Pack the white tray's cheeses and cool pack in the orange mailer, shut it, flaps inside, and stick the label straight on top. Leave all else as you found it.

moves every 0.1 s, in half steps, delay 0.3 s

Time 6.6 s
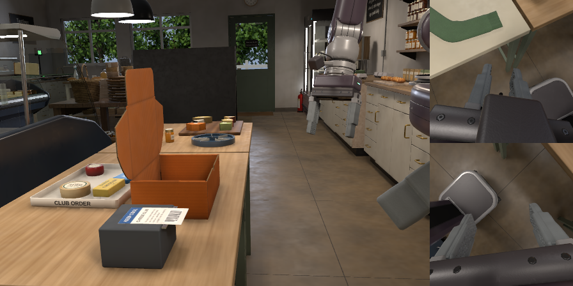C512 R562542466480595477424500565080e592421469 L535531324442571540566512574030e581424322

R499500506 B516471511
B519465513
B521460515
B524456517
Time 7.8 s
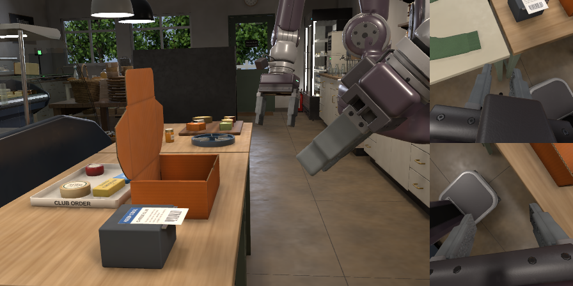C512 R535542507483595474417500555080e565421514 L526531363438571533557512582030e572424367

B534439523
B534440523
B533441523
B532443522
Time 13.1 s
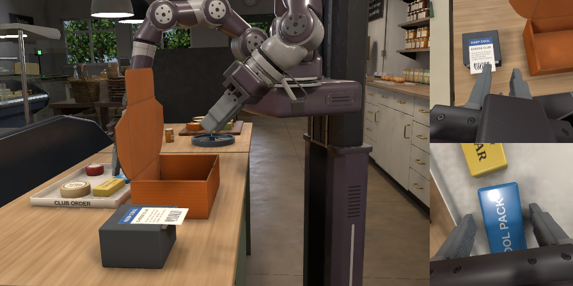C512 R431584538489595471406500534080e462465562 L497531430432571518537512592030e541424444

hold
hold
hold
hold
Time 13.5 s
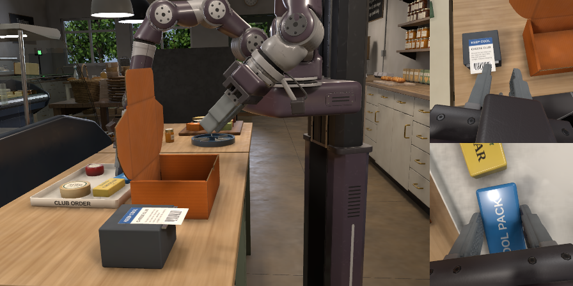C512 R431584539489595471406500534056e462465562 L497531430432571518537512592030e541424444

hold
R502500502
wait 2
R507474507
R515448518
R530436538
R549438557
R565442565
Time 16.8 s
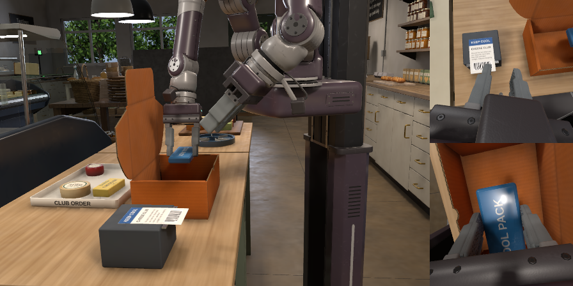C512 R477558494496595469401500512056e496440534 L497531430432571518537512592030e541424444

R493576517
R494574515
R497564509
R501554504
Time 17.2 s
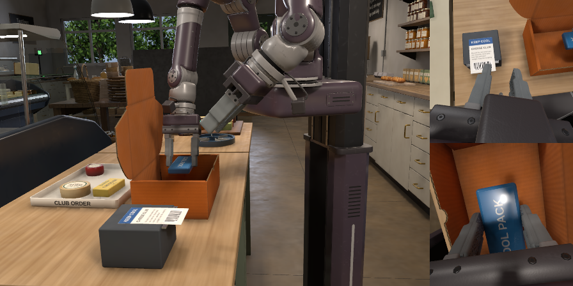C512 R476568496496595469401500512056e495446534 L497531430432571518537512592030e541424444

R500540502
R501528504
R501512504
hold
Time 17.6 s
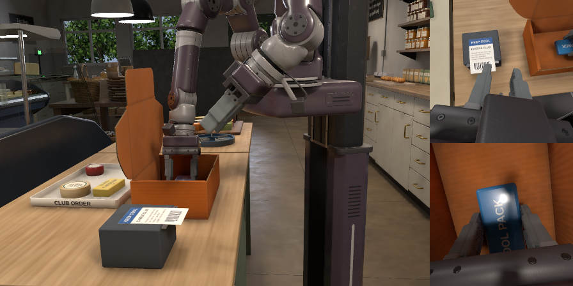C512 R476581497496595469401500512056e493460534 L497531430432571518537512592030e541424444

R502498502
hold
R500498500500500502520
hold
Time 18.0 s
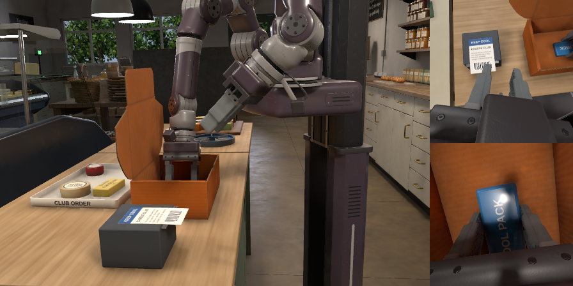C512 R475584497496595469401500512056e493464534 L497531430432571518537512592030e541424444

R500498502500500500500
hold
hold
hold
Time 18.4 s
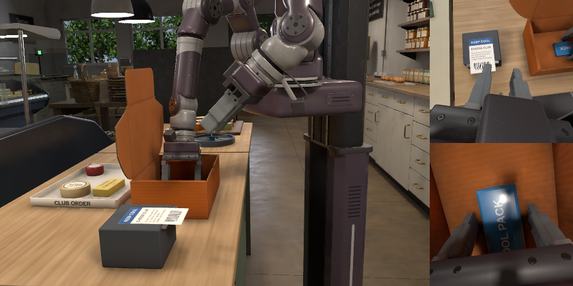C512 R475584497495595469401499512076e494464534 L497531430432571518537512592030e541424444

R501462506
R502424514498502500500
R506404525494506499500
R510406539490508500500
R513420561490510500500e529428568
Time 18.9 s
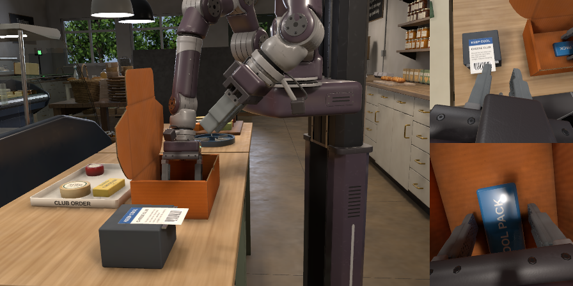C512 R475581497496595469401499512076e494461535 L497531430432571518537512592030e541424444

R519442582490510498500e528446577
R519464596490510498500e524466579
R516482605492508499500e515480575
R506494608492508499500e496488567
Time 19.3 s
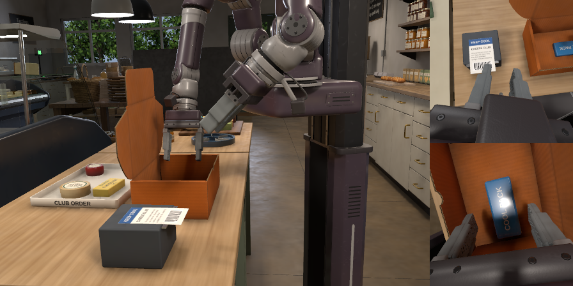C512 R477562506493593463402500518076e499444547 L497531430432571518537512592030e541424444

R496506606494506499500e466496558 Le500498500
R475516599494506501500e444508555 Le501500504
R453522590494506501500
R430528569496504501500
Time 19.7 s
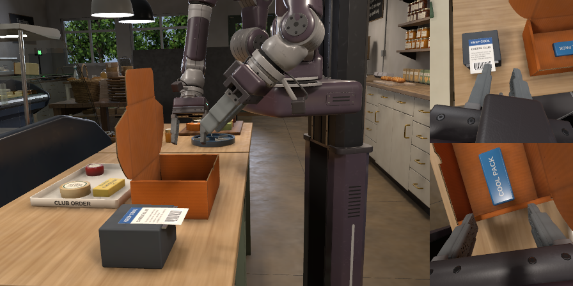C512 R479556528491590456403502524076e502439563 L497530430432571518537512592030e541424444

R412530548498502502500
R401530525498502502500
R396526506498502502500
R396522483498500502500
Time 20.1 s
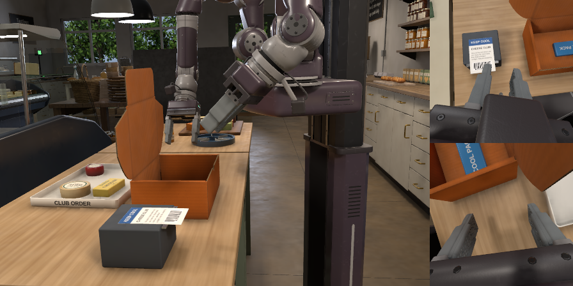C512 R470561546489587453404503527076e489443575 L497531430432571518537512592030e541424444

R403516462499498504500
R422506437
R437496417501498506500
R449490407501496506500
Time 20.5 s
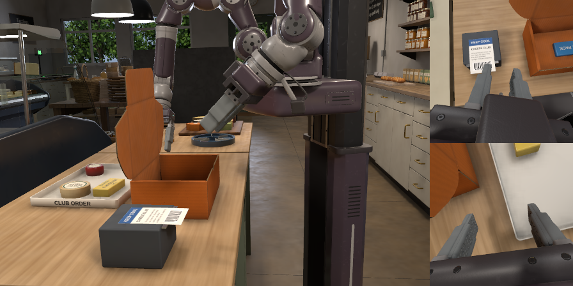C512 R448567548489587451404503527076e474451577 L497531430432571518537512592030e541424444

R456488399501496504500
R460488399
R461488407498498502500
R477490441
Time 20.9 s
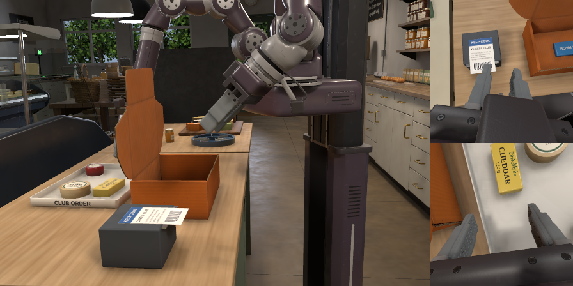C512 R433567531488587451403500525076e469455566 L497531430432571518537512592030e541424444

R493494479
hold
hold
R499528492500500500496
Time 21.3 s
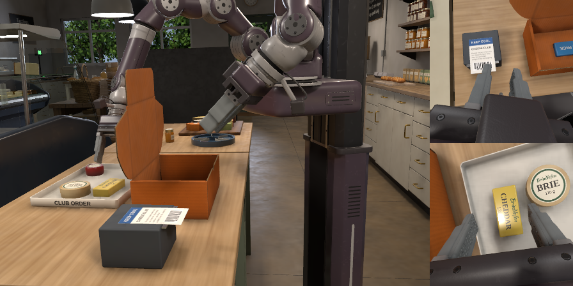C512 R426566513488587451403500523076e467457555 L497531430432571518537512592030e541424444

R497558482
R498562484
R498552490
R499542496
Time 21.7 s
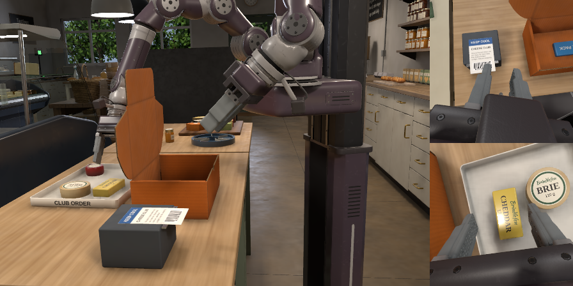C512 R426568512488586451403500523072e467459554 L497531430432571518537512592030e541424444

R502536498
R502522500
R500506502500500502500
hold
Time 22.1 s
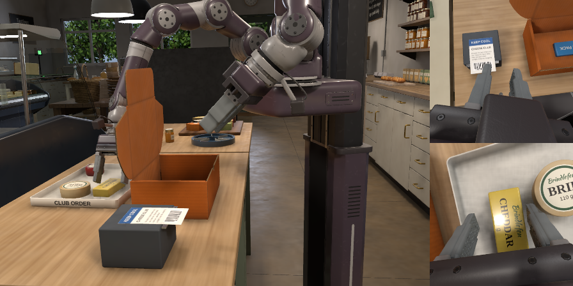C512 R425580509488587451403500523072e464470551 L497531430432571518537512592030e541424444

hold
R502498502498500500473
hold
R502498502500500500500
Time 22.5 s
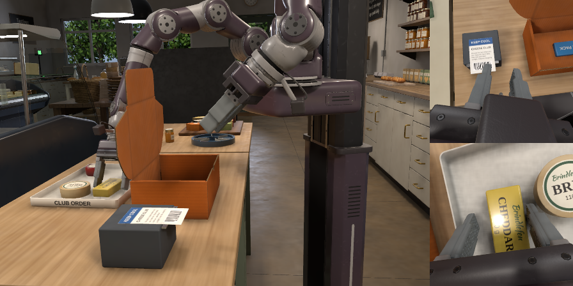C512 R425583508488587451403499523072e464473551 L497531430432571518537512592030e541424444

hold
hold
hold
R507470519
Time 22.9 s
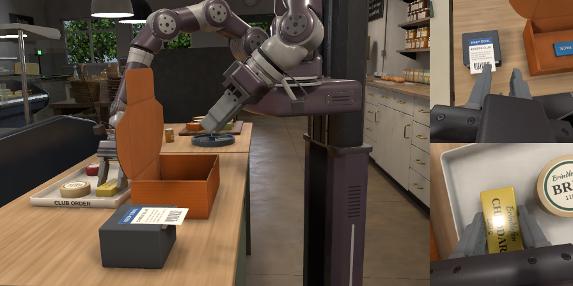C512 R425583508488586451403499523048e464473551 L497531430432571518537512592030e541424444

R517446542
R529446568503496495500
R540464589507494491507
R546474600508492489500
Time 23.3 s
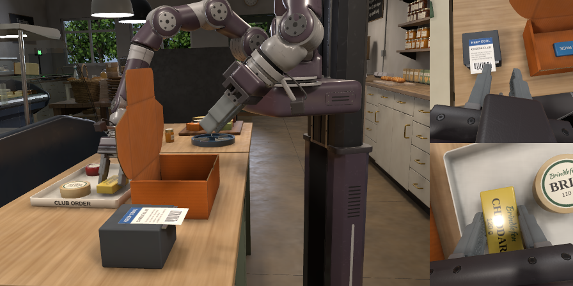C512 R426579511487586451403499523048e465471552 L497531430432571518537512592030e541424444

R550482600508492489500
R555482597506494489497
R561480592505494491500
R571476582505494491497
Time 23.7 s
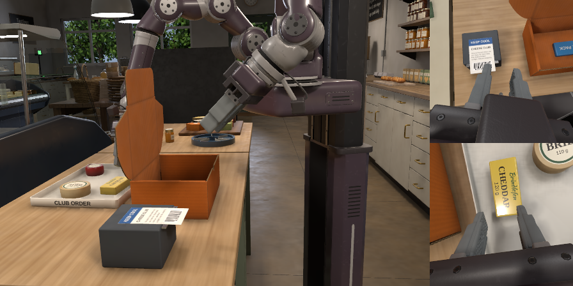C512 R434571530494589455402503519045e466459562 L497531430432571518537512592030e541424444

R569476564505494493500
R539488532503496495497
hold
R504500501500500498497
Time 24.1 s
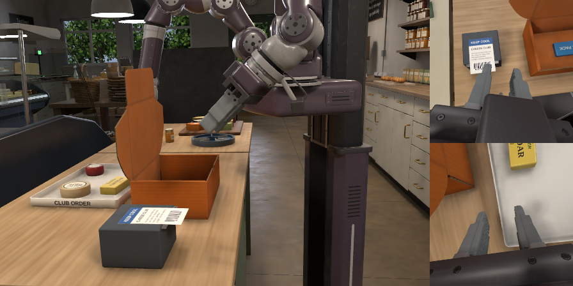C512 R447567548501591457402508516040e469451574 L497531430432571518537512592030e541424444

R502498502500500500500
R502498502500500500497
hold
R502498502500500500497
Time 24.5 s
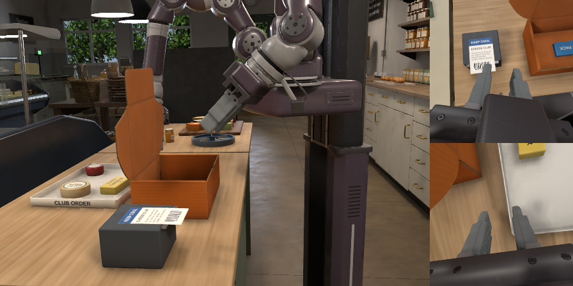C512 R450566550502591458402509515034e471448576 L497531430432571518537512592030e541424444

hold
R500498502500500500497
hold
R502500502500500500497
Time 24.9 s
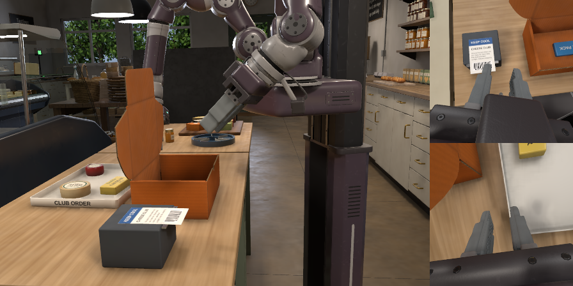C512 R450566550502591458402509515028e471448576 L497531430432571518537512592030e541424444

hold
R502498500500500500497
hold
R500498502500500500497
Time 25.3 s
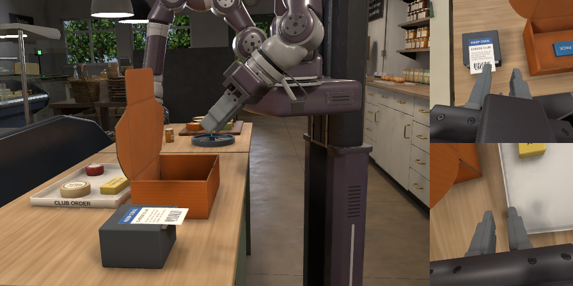C512 R450566550503591458402510515022e471448576 L497531430432571518537512592030e541424444

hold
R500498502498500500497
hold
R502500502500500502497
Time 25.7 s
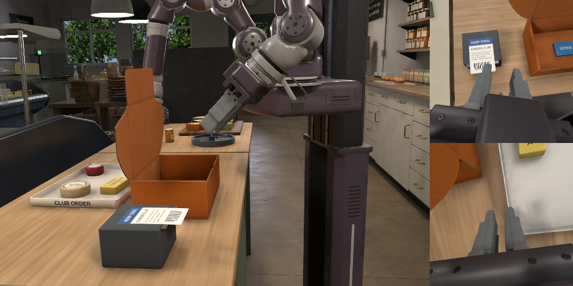C512 R450566550503591459402510515016e471448576 L497531430432571518537512592030e541424444

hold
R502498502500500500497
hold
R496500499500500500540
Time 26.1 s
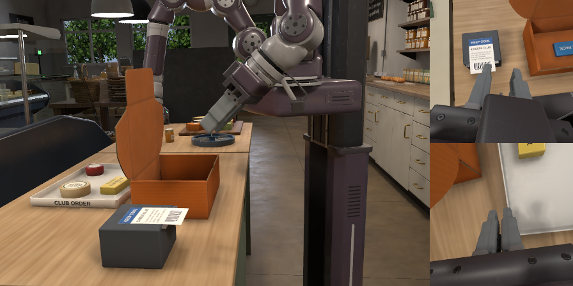C512 R450566550502591458402509515009e471448576 L497531430432571518537512592030e541424444

R475504484498498502540
R452504467496498503540
R441504444495500505531
R438500426495502507500
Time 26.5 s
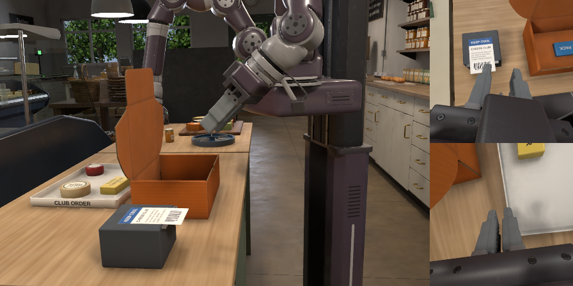C512 R449566550502591458401509515026e471448576 L497531430432571518537512592030e541424444

R447496417497506509500
R454492410500510510500
R462490409502512510500
R467490416502512510500
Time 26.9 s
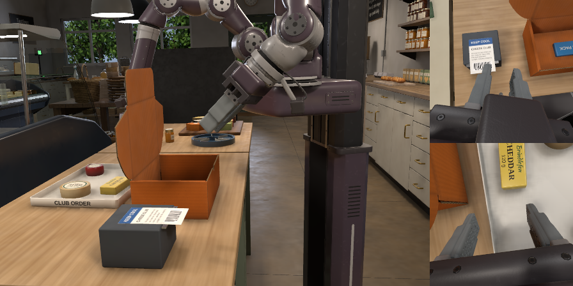C512 R436567536499590456401506514072e467453569 L497531430432571518537512592030e541424444

R482494450
R495496483499504504500
hold
hold
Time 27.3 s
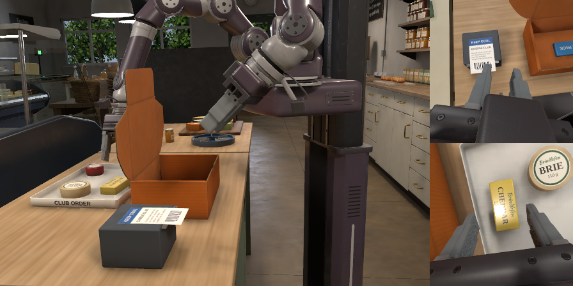C512 R429566518490590457402500522072e467454557 L497531430432571518537512592030e541424444

R497528494
R491556483
R493560483500502500500
R496550488
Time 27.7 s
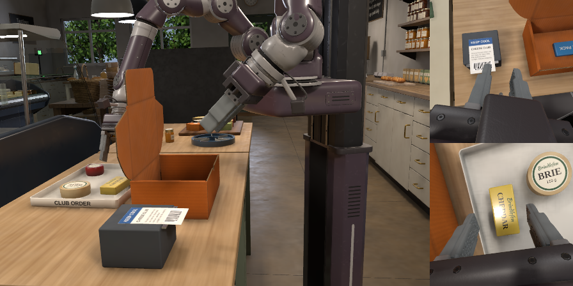C512 R428566517489589457403499523072e468455555 L497531430432571518537512592030e541424444

R499542496
R502536500
R502522500
hold
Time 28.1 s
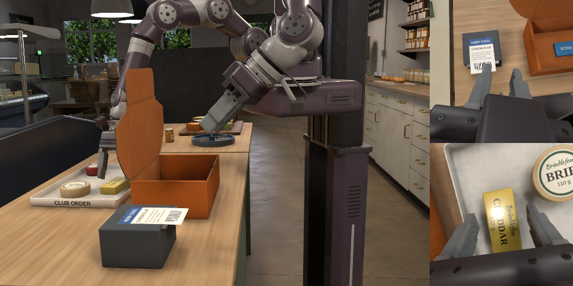C512 R427579513489590457403500524072e465466552 L497531430432571518537512592030e541424444

R500498502
hold
R500498502500500500473
hold
hold
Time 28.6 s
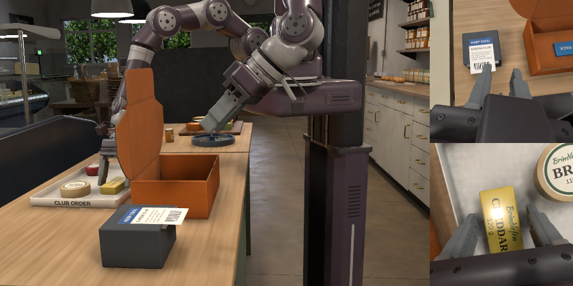C512 R427583513489590457403499524072e464471552 L497531430432571518537512592030e541424444

hold
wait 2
R507470519
R516444540
R528444566503496495500
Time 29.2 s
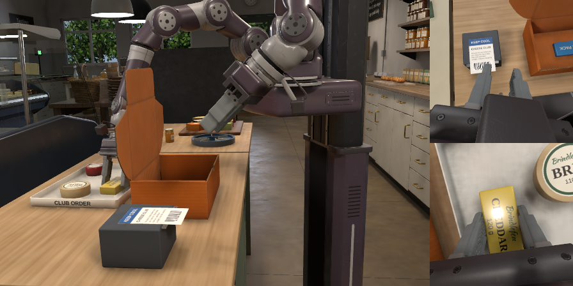C512 R427583513489590457403499524048e464471552 L497531430432571518537512592030e541424444

R538460587505494493500
R545474598507494491500
R550480600507494491500
R555480595505494491500
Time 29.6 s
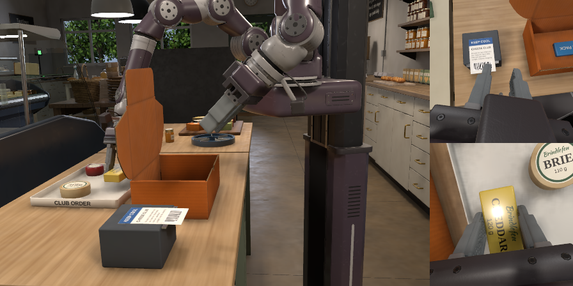C512 R430574521490590458403500523048e466461557 L497531430432571518537512592030e541424444

R562478590505494493500
R571474580505494495500
R581468567503494495500
R589462541
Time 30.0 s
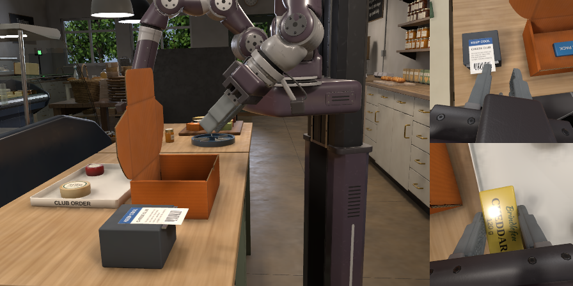C512 R439570541496592461402504519048e468453569 L497531430432571518537512592030e541424444

R594458518502496498500
R594458490500496498500
R592458466498496498500
R578466442498496500500
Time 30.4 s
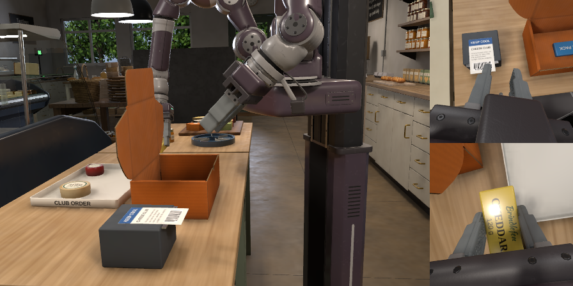C512 R455563555499593463401506516048e477443578 L497531430432571518537512592030e541424444

R561474422496496503500
R537488409494498503500
R517498400493498505500
R502506396491498507500
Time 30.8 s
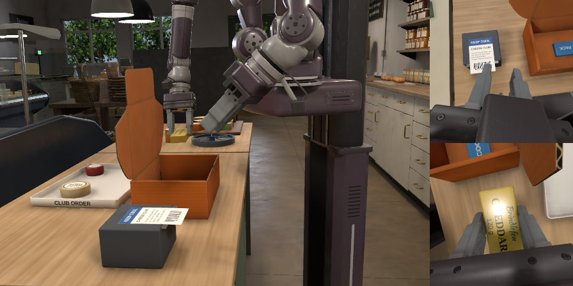C512 R473555548499593462401505514048e491435573 L497531430432571518537512592030e541424444

R496508395491500507500
R496508395493500505500
R496506395495500505500
R494508394
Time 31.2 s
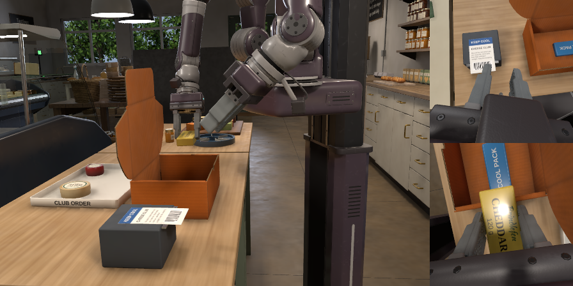C512 R478554526496591459401502512048e499436562 L497531430432571518537512592030e541424444

R495508402
R499504438
hold
hold
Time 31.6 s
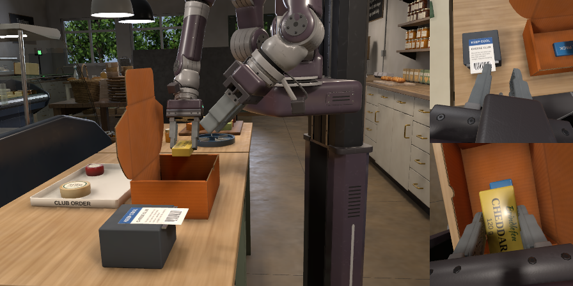C512 R477556503494590456401499512048e501442549 L497531430432571518537512592030e541424444

R501496504
R500504502
R497538509
R492572515
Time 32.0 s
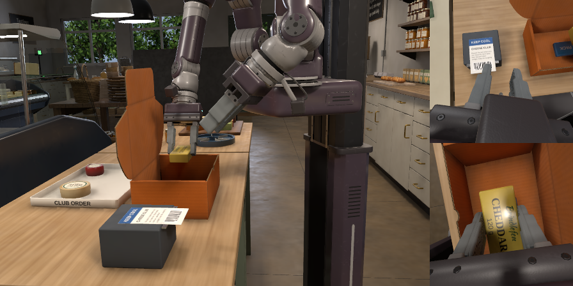C512 R477557495494589455401499512048e500443544 L497531430432571518537512592030e541424444

R494580515500500500500
R498570510
R501554506
R501538504
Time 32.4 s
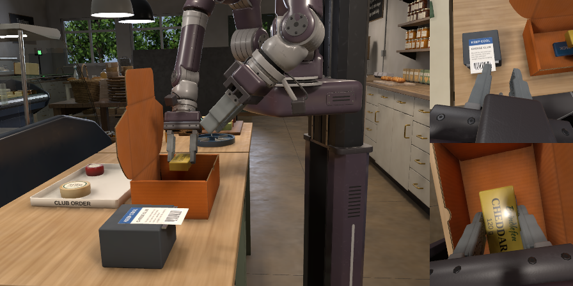C512 R476565496494589456401499512048e498451544 L497531430432571518537512592030e541424444

R503518504
hold
hold
R500498502
